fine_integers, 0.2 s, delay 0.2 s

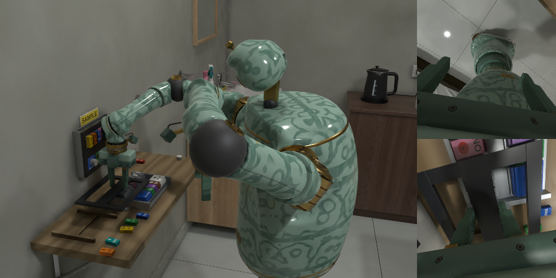R 502 -286 924, 1 0 -100, -91 40 -1, 36. L 279 122 1112, 0 0 -100, 0 -100 0, 110. Base. Camera 409 1041 1567, -14 -93 -35, -99 15 2
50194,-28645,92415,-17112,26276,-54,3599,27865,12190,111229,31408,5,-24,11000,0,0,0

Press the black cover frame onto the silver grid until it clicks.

44158,-35895,92338,-17151,26319,-44,2473,27843,12179,111239,31417,5,-4,11000,-9,-10,-2
